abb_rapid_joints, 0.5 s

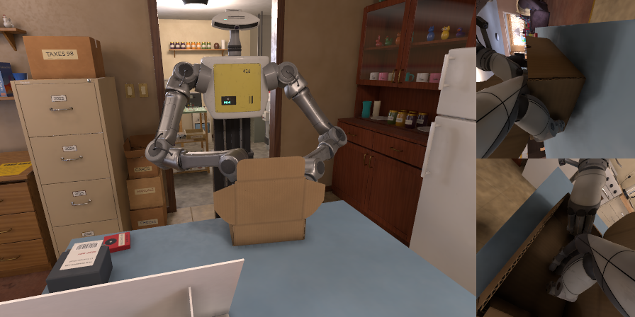R joints 34 23 -51 97 41 -70 -27, 588 -42 24, 20 -23 -95, 13 97 -21, 21, tips 16 32 134, 25 69 135, 7 69 135, -11 70 132. L joints 18 37 -52 103 21 -28 -43, 608 114 26, 75 -1 -66, 0 100 -1, 7, tips 17 -38 133, 24 -60 133, 6 -63 133, -11 -66 130. Torso joints 839. Base. Camera 1403 -227 542, -94 16 -31, 18 98 -2
T_ROB_R: MoveAbsJ [34.1,23.4,-51.4,97.3,40.9,-70.2,-27.3], vmax, fine, tool0;
T_ROB_R: g_MoveTo 20.8;
T_ROB_R: Set_thumb [15.5,32.2,134.1];
T_ROB_R: Set_index [24.8,69.1,135.4];
T_ROB_R: Set_middle [6.9,69.3,135.2];
T_ROB_R: Set_ring [-10.9,69.7,131.7];
T_ROB_L: MoveAbsJ [18.2,36.9,-51.8,103.4,21.2,-27.8,-43.2], vmax, fine, tool0;
T_ROB_L: g_MoveTo 7.1;
T_ROB_L: Set_thumb [16.6,-38.1,132.7];
T_ROB_L: Set_index [24.0,-59.5,132.9];
T_ROB_L: Set_middle [6.4,-63.3,133.0];
T_ROB_L: Set_ring [-11.4,-66.4,130.2];
Set_torso [838.9];
Set_base [0.0,0.0,0.0];

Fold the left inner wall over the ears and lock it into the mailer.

T_ROB_R: MoveAbsJ [33.9,23.1,-52.1,96.0,40.9,-69.9,-27.8], vmax, fine, tool0;
T_ROB_R: g_MoveTo 33.5;
T_ROB_R: Set_thumb [15.2,32.2,134.1];
T_ROB_R: Set_index [31.6,93.9,138.1];
T_ROB_R: Set_middle [6.8,68.6,135.2];
T_ROB_R: Set_ring [-10.9,69.3,131.7];
T_ROB_L: MoveAbsJ [17.7,36.2,-52.1,100.4,20.6,-23.6,-45.1], vmax, fine, tool0;
T_ROB_L: g_MoveTo 10.8;
T_ROB_L: Set_thumb [16.7,-37.2,132.7];
T_ROB_L: Set_index [24.1,-61.5,133.0];
T_ROB_L: Set_middle [6.4,-64.8,133.0];
T_ROB_L: Set_ring [-11.4,-67.9,130.2];
Set_torso [836.9];
